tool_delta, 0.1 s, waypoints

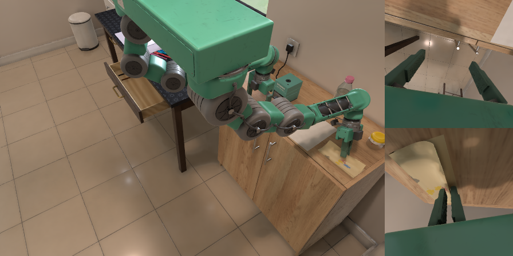R 601 943 682, -1 89 -45, 83 26 50, 11. L 266 844 930, 0 100 0, 52 0 -85, 104. Base. Camera 1752, -3 74 68, 100 4 0

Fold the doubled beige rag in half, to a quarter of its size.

R500499499499500500514 L500500501 B500500500
